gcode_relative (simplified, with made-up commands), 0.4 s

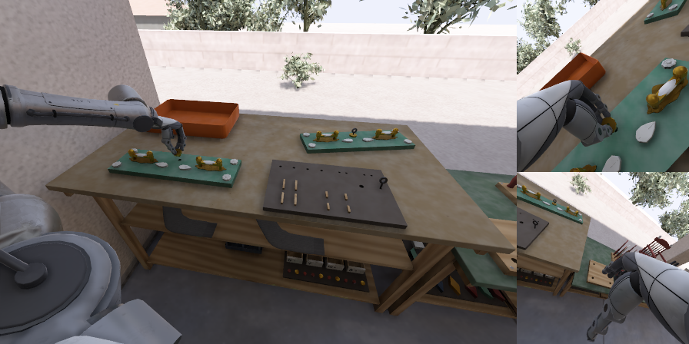R 501 -450 255, 0 0 -100, 100 0 0, 104, tips 9 -10 133, 25 112 135, 7 113 135, -11 113 131. L 546 628 69, -1 -1 -100, -99 -11 2, 11, tips 16 -34 134, 26 -63 135, 6 -60 133, -11 -47 60. Base. Head 29 39. Camera 127 43 481, 68 38 -63, 49 -87 0

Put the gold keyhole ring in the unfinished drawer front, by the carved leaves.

T1 G91 G1 X0.3 Y0.1 Z-0.1
T2 G91 G1 X3.2 Y3.0 Z-10.3 A-5.0 B12.1 C-0.5 S0.0
